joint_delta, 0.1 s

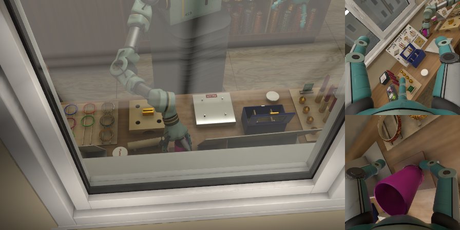R joints 66 42 -53 71 -145 86 -14, 700 -351 44, 50 8 -86, -85 -15 -51, 82, tips 0 -50 147, 41 26 146, -41 26 146. L joints 14 69 20 126 131 -54 77, 434 275 350, 60 -79 -7, -79 -59 -15, 142, tips 0 82 147, 71 -41 147, -71 -41 147. Torso joints 255. Base. Camera 1416 -694 1294, -57 24 -78, 41 91 -2

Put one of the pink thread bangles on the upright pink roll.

R509502497504501509499504t500500500i503501500m496500500 B500500500
